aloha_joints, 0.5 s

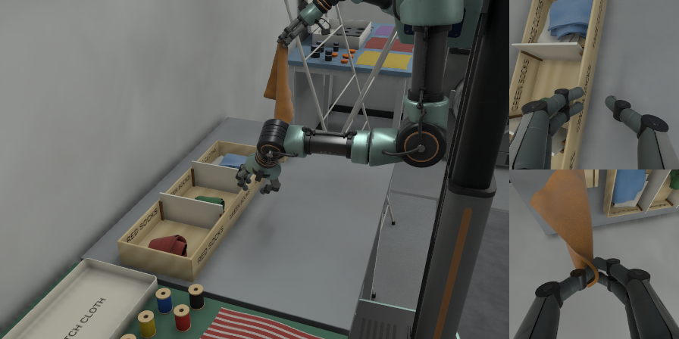R joints -13 50 138 35 -67 -48, 466 -271 375, 68 17 -72, -1 97 23, 0, tips 0 -7 145, 12 6 146, -12 7 146. L joints -12 5 99 31 -67 -5, 424 175 106, 34 -42 -84, -94 -8 -34, 30, tips 0 24 146, 12 -23 147, -12 -23 147. Torso joints 940. Base. Camera 76 1242 800, 27 -83 -50, -95 -30 -1
[-0.208, 0.094, 1.729, 0.548, -1.177, -0.086, 0.23, 0.000, 0.024, 0.146, 0.012, -0.023, 0.147, -0.012, -0.023, 0.147, -0.234, 0.865, 2.406, 0.610, -1.170, -0.837, 0.00, 0.000, -0.007, 0.145, 0.012, 0.006, 0.146, -0.012, 0.007, 0.146, 0.940, 0.000, 0.000, 0.000]

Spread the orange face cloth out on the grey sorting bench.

[-0.206, 0.094, 1.729, 0.548, -1.179, -0.085, 0.24, 0.000, 0.023, 0.146, 0.012, -0.023, 0.147, -0.012, -0.023, 0.147, -0.196, 0.769, 2.403, 0.583, -1.247, -0.907, 0.00, 0.000, -0.002, 0.142, 0.012, 0.003, 0.145, -0.012, 0.003, 0.144, 0.940, 0.000, 0.000, 0.000]
